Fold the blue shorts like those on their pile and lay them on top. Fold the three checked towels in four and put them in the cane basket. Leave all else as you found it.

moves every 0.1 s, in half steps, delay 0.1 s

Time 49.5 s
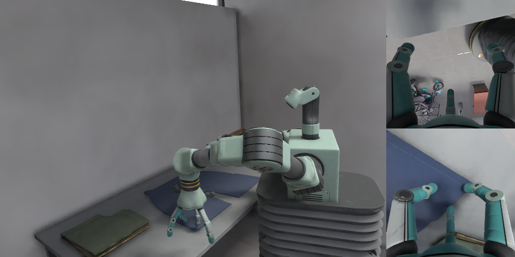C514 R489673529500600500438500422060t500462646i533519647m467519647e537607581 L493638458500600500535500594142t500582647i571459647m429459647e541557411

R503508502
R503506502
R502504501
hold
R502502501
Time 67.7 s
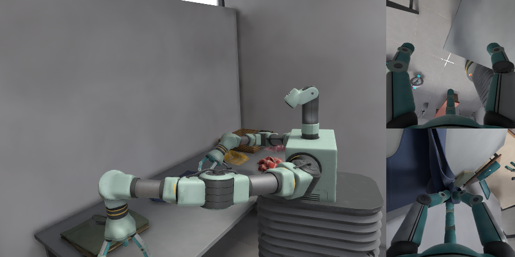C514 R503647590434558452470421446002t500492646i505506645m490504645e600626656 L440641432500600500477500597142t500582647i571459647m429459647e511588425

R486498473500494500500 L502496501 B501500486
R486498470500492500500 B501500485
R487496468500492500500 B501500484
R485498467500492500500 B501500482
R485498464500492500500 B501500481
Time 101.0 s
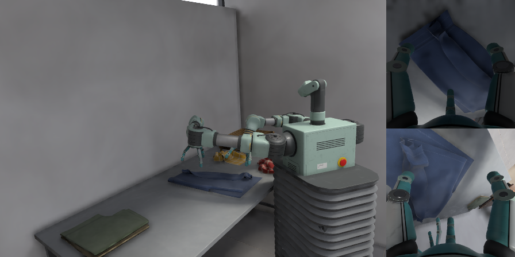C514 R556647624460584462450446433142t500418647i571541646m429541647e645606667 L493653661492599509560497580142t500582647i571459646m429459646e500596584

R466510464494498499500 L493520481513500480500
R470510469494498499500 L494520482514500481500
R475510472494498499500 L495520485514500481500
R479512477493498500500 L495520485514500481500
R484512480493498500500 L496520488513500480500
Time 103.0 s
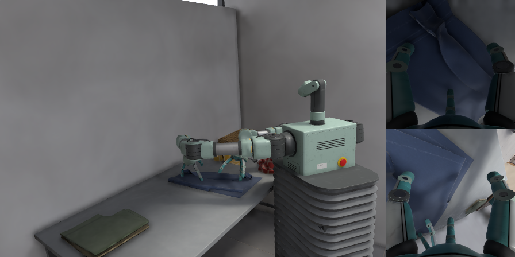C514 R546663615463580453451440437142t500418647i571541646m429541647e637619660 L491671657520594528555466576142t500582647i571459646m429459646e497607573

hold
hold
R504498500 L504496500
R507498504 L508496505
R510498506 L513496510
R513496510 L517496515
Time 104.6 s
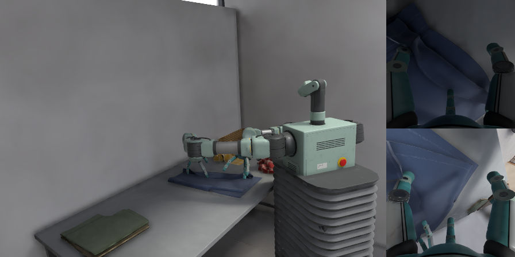C514 R554663623462580453450440438142t500418647i571541646m429541647e645619666 L500671669520594528554465577142t500582647i571459646m429459646e499608583

R522496518 L524494527
R522496518 L524494527
R523494519 L525494525
R523494517 L523492524
R521494515 L521492523
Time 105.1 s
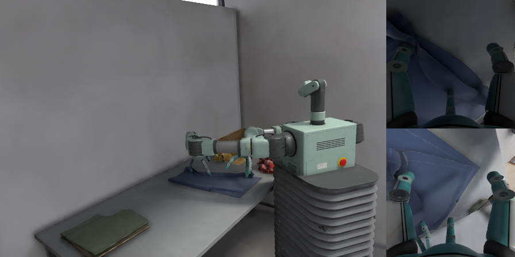C514 R558662627462580453450440437142t500418647i571541646m429541647e649619669 L505671674521594528554465577142t500582647i571459646m429459646e500608588

R519496512 L519494519
R515496510 L517494515
R512496507 L513496510
hold
hold
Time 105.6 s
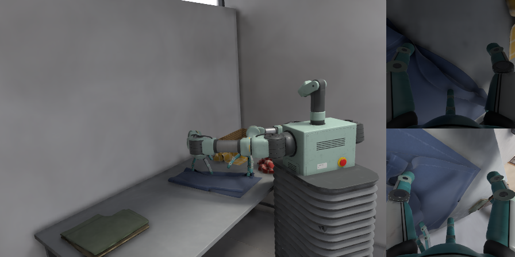C514 R561662630462580453450440438142t500418647i571541646m429541647e652619670 L507670678520594528554465577142t500582647i571459646m429459646e501608591

L503496499
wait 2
R504498500 L506496499
L509496501
R508496503 L513498501
R508496503 L517498503
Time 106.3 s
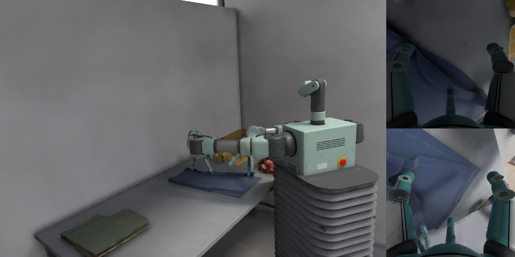C514 R561662630462580453450440437142t500418647i571541646m429541647e652619670 L508670678520594528554465577142t500582647i571459646m429459646e501608591

R511496505 L521498504
R513496506 L525498506
R515496507 L530498509499500502500
R516496508 L532500508
R516496508498500499500 L534500510
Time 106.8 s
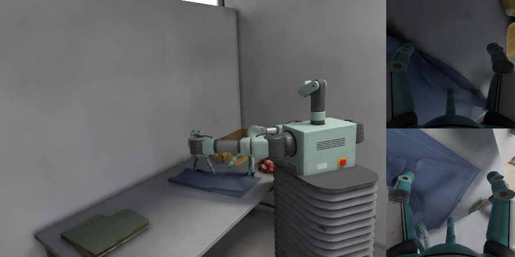C514 R563662631462580453450440437142t500418647i571541646m429541647e654619671 L512671679520594528554465577142t500582647i571459646m429459646e502608593

R517496511 L534500510
R516496508 L536498511502502501500
R517496511 L536498511
R518496509 L536498511
R520496510 L535498512
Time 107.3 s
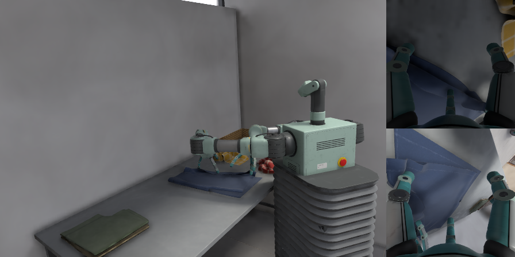C514 R565662633463580452450440438142t500418647i571541646m429541647e657619673 L519671682520594528555466576142t500582647i571459646m429459646e503608595

R518496509 L535496512
R518496509 L535496512
R518496509 L538496512
R520498510 L538498512
R520498510 L538498512
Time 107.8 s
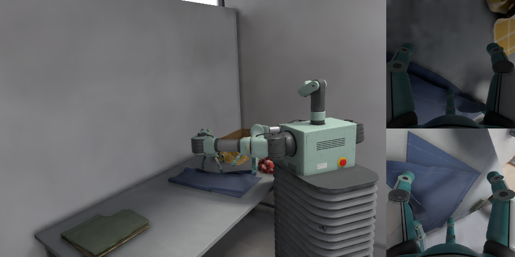C514 R569661635463580452450440438142t500418647i571541646m429541647e661619674 L525671684520594528555466576142t500582647i571459646m429459646e504608598

R520496510 L535498512
R520496510 L536496513
R520496510 L536496513
R521496508 L536496513
R521496508 L536496513
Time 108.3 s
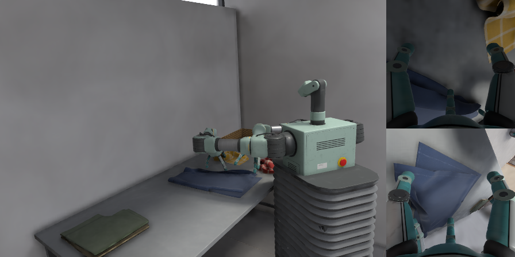C514 R572661638463580452450440438142t500418647i571541646m429541647e664619675 L532671687520594528555466576142t500582647i571459646m429459646e506608602

R520496510 L536498513
R518496509 L535498512
R516498508 L531498510
R516498505 L525496509
R513498506 L519496507
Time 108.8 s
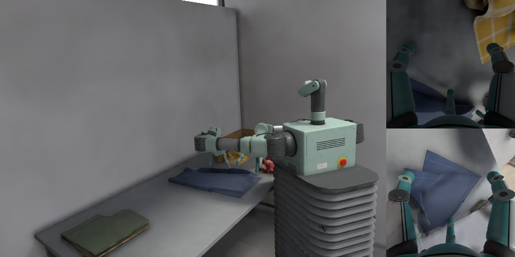C514 R575661640463580452450440438142t500418647i571541646m429541647e668618676 L539671690520594528555466576142t500582647i571459646m429459646e508609606

L516496505
R506496501
hold
hold
hold
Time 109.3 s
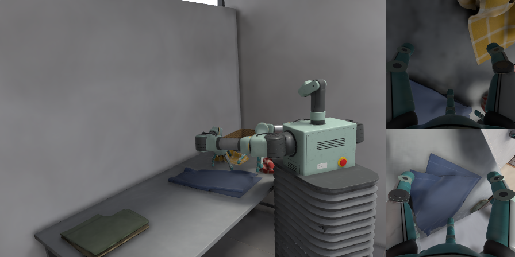C514 R577661641463580452450440438142t500418647i571541646m429541647e669618677 L541671691520594528555466576142t500582647i571459646m429459646e509609607

R504490500502498501500t500504500i496498500m504498500 L502492497497498501500t500496500i496503500m504503500
R510482504504496500500t500512500i489494500m511494500 L503484495t500488500i489507500m510506500
R514470508509492501500i490494500m510494500 L503474492494496501500t500489500i489506500m510506500
R519462512511490502500t500509500i490494500m509494500 L504468490493494503500t500491500i491505500m510506500
R524450515513486501500t500506500i490494500m509494500 L503460488492492505500t500494500m504502500
R529442521515484502500t500506500i490494500m510494500 L506452487491492504500t500497500i499500500m500501500
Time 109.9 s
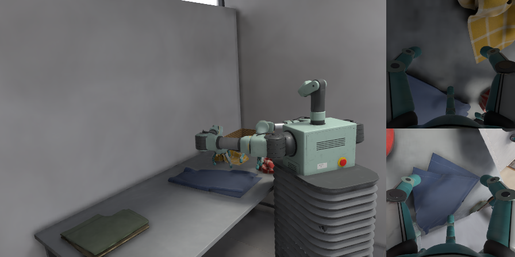C514 R579657642464582454453442433119t500431647i558533647m442533647e670613677 L541668690518595526553468579119t500568647i558466647m442466647e509606608

R535432527518480502500t500506499i490494500m510495500 L508446484490490505500t500497501i487508501m512507501
R541428533521478501500t500507499i490494500m510495500 L512442481488490504500t500502500i499501500m502501500
R545428538522476499500t500507500i490494500m510494500 L517444480487488506500t500495500i492505500m508504500
R548436540523476500500t500508500i490495500m510494500 L521448478485488505500t500499499i505497499m496497499
R551450543523476500500t500509500i496498500m504497500 L524458477485488505500m496498499
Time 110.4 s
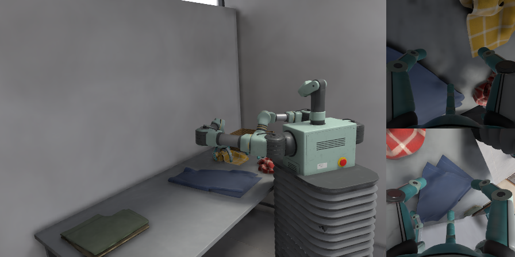C514 R586644649470587461464452420088t500442647i542524647m457525647e674599678 L542658687514597520548476584105t500564647i551471647m448470647e510598609

R554462546522474502500t500509500i496498500m504498500 L525468478485488505500
R556474549519468500500t500509500 L528478478489486507500
R558482550517464499500t500502500i495497499m506497499 L531486477489486510500
R560490552518462497500t500514498i481489495m520488495 L536490476491484511500
R561492553518460497500t500504499i496497499m504497499 L539490475491486511500
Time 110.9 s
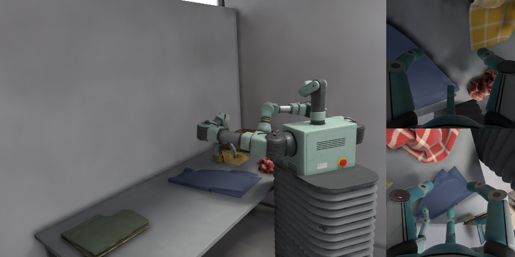C514 R597638659477592468482463409070t500453647i535521646m465521646e681590678 L547653683508599512541486590113t500565647i556468646m444468646e513594612

R564492556518460497500t500501500i505503501m495503501 L545492474491484511500
R566492560518460497500 L549492471494484510500
R570492562518460497500 L553492472494484510500
R571492563518460497500 L557494469493486512500
R573492564517460499500 L561494470491486511500
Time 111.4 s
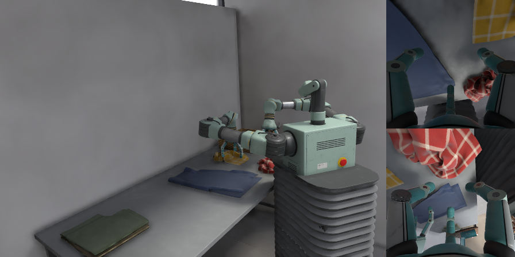C514 R609637671486596475508475403069t500457646i536521646m464521647e689583678 L556652677500600507531493595113t500565647i556468646m444468646e516591616

R576494567517460499500 L565494468491486511500
R579494570517460496500 L568494467492484509500
R580494571517458496500m499500500 L573494466492484509500
R581494574518460497500 L577494463491484511500
R584496574518458497500 L580494463491484511500
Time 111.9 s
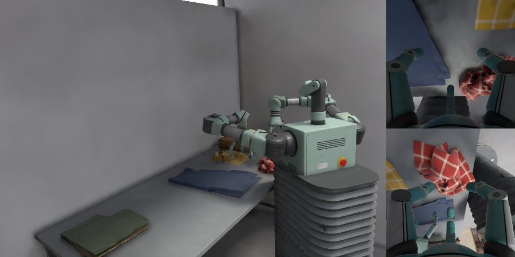C514 R625636686494598483534486407069t500457646i537521646m463521647e697578676 L568652671492600501521501598113t500565647i556468646m444468646e523588623

R584496576518460497500 L582496464493486512500
R586496577518460497500 L584496463494486510500
R582496573515464498500 L581498465494486510500
R576496567515468498500 L575498467493488507500
R565496557513472499500 L565498472493490507500
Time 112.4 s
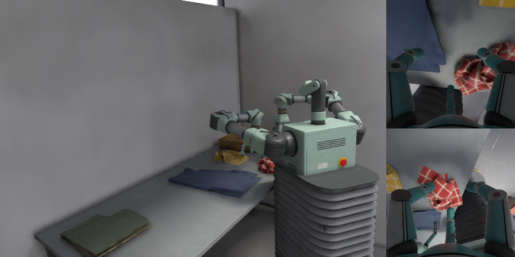C514 R641636702498600493558496419070t500457646i537521646m463521647e707576674 L584651664484599495511507599113t500565647i556468646m444468646e534586633

R555496548511476497500 L557498477494492506500
R544496539508480498500 L545498481495492504500
R531498529506486499500 L536498485
R520498517504492500500 L521496489499496502500
R510498506503496499500
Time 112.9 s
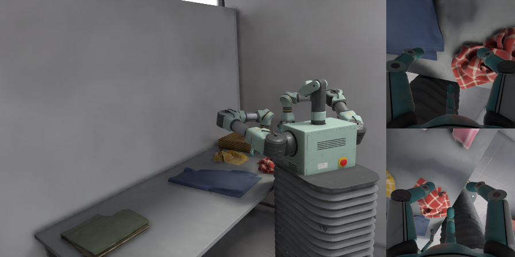C514 R651636711500600499570500428070t500457646i537521646m463521647e712575673 L595651660481598490505511599113t500565647i556468646m444468646e542586638

hold
L499498497
hold
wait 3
R495498497 L497498498
hold
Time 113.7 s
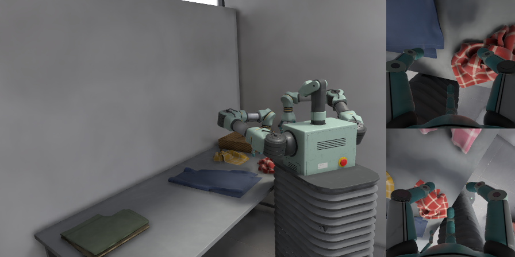C514 R652636712500600500570500429070t500457646i537521646m463521647e712575673 L595651659481598490505511599113t500565647i556468646m444468646e542586638

R495498497
hold
hold
hold
B500501506
B500503517
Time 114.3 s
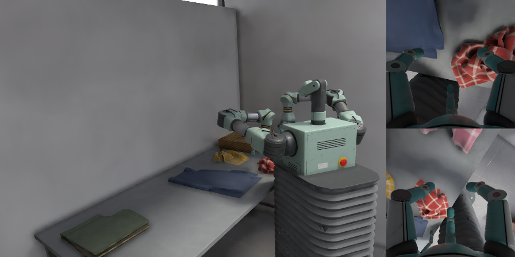C514 R652636712500600500571500429070t500457646i537521646m463521647e711575673 L595651659481598490505511599113t500565647i556468646m444468646e542586638

B499506532
B499509545
B499511557
B498513567
B498515575
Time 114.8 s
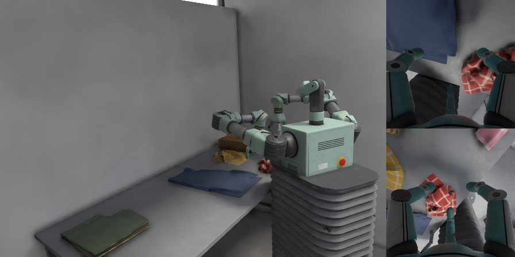C514 R628636710500600500580500440070t500457646i537521646m463521647e689575681 L579651651482598488491511599113t500565647i556468646m444468646e527586619

L495500497 B498516581
B498516584
B498517583
B498516580
B498514574
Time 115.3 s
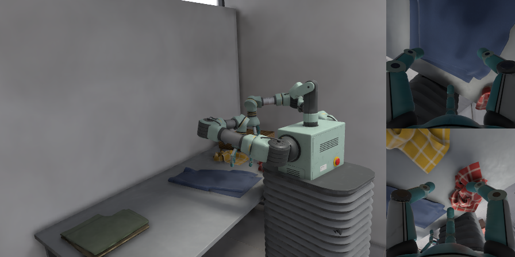C514 R581636696500600500593500464070t500457646i537521646m463521647e648575686 L550652626487598483464511593113t500565647i556468646m444468646e510586581

B497512566
B498510555
B498508543
B499505530
B500503516
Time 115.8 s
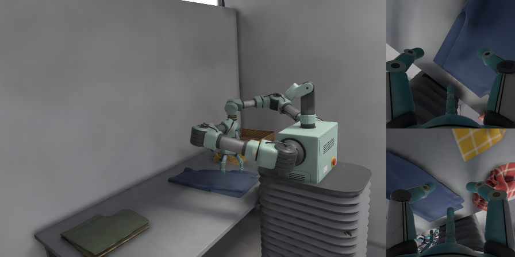C514 R552636679500600500599500483070t500457646i537521646m463521647e622575683 L536651604490598481446511584113t500565647i556468646m444468646e505586555

hold
hold
hold
hold
hold
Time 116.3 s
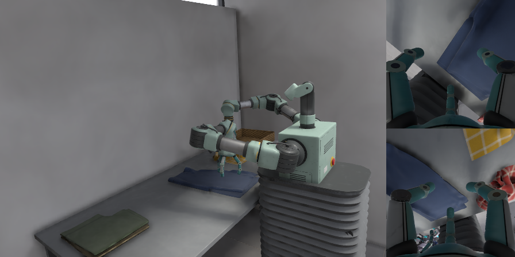C514 R550636678500600500599500485070t500457646i537521646m463521647e621575682 L535651603490598481445511583113t500565647i556468646m444468646e505586554

hold
hold
hold
L502506497
L500516496
L501532494
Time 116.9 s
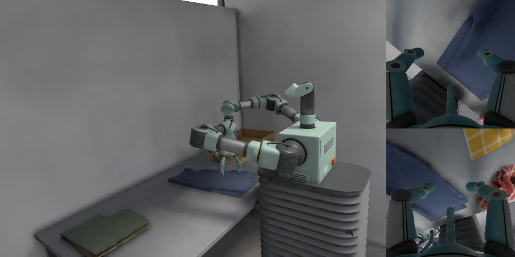C514 R550636678500600500599500485070t500457646i537521646m463521647e621575682 L535652602490598481445511583113t500565647i556468646m444468646e505587554

L501544491500498500500
L501554491
L501556491
L501554491502498501500
L501550491
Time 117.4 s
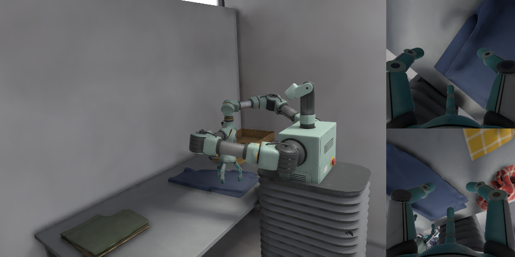C514 R550636678500600500599500485070t500457646i537521646m463521647e621575682 L535663601491598481444511582113t500565647i556468646m444468646e503594554

L501544491
L500538493501498498500
L501532494
L500528496
L501524494
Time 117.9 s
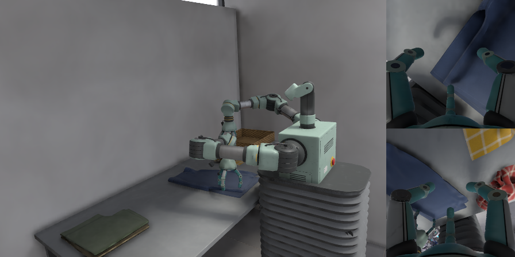C514 R550636678500600500599500485070t500457646i537521646m463521647e621575682 L535671600491598481443511582113t500565647i556468646m444468646e503600553

L500520496
L500516496
L500512496
hold
L501502498
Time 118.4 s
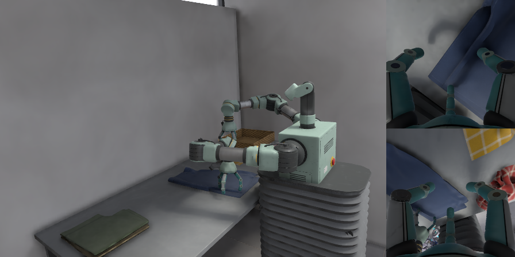C514 R550636678500600500599500485070t500457646i537521646m463521647e621575682 L535674600491598481443511582113t500565647i556468646m444468646e502603553

hold
hold
L499498494
L498498492
L495498485t500501500
L494498482
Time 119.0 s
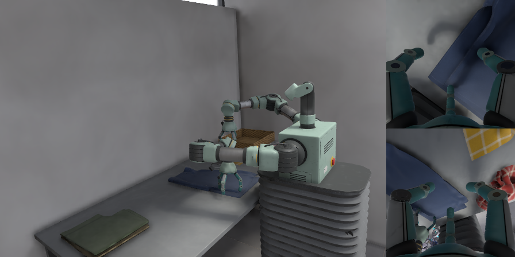C514 R550636678500600500599500485070t500457646i537521646m463521647e621575682 L534675599491598481443510582114t500565647i556468646m443468646e502603552

L492498479
L492498479m500499501
L492498479t500499500
L492500479499500502500m501499501
L490500478m502500500
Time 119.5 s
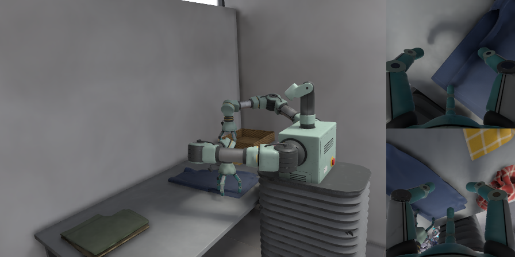C514 R550636678500600500599500485070t500457646i537521646m463521647e621575682 L533675595491598482443510582115t500566647i556468646m443467647e501602548

L492500479
L493498481t500498500
L495498485
L497498489
hold
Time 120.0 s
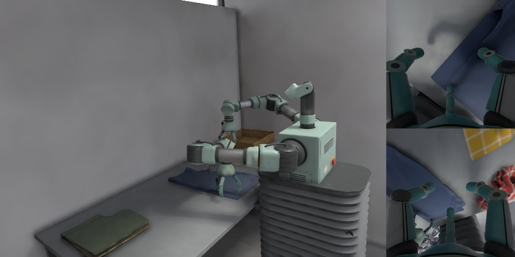C514 R550636678500600500599500485070t500457646i537521646m463521647e621575682 L531675592491598481443510582114t500565646i556468646m444467647e500602545

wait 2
R507498493
R513500487
R519502477 Lm500500499
R524504473
R531506465
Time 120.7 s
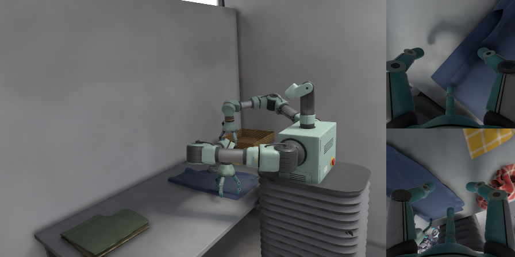C514 R552637676500600500599500485070t500457646i537521646m463521647e623575683 L531675592491598481443510582113t500565646i556468646m444467646e500602545

R536508461 Lm499500500
R541508453499500497500
R545510448 Lt500498501
R549512444 Lm500500501
R554514440
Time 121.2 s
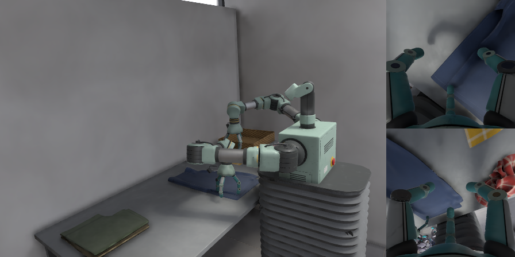C514 R559639668501600500599499485070t500457646i537521646m463521647e628576685 L531675592491598481443510582114t500565647i556468646m444467646e500602545

R558516437499500497500
R560518434 Lt500498500
R560518434498500496500
R557520435
R555518438 Lm499500500
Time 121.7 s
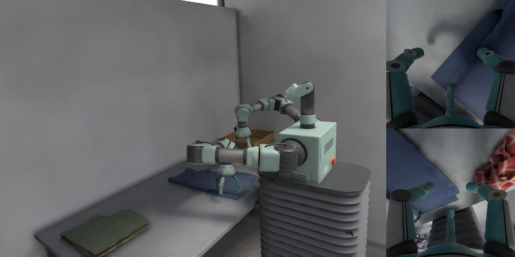C514 R570643655502600500599498485070t500457646i537521646m463521647e632578688 L531675592491598481443510582113t500565647i556468646m444468647e500602545

R552520440
R551518445499500497500
R548518445
R546518449498500496500
R542520451 Lm499500499
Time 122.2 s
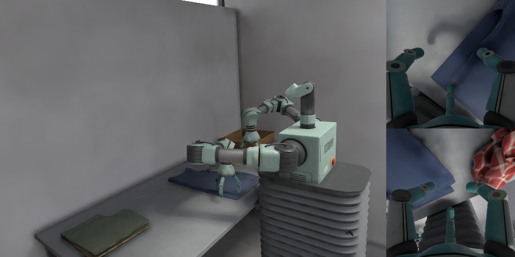C514 R581647644503600500599497485070t500457646i537521646m463521647e633580689 L531675592491598481443510582113t500564647i556468646m444468647e500602545

R539520456 Lt500499499
R536520461499498497500
R531520465
R529520469 Lt500499500
R525520471499500497500
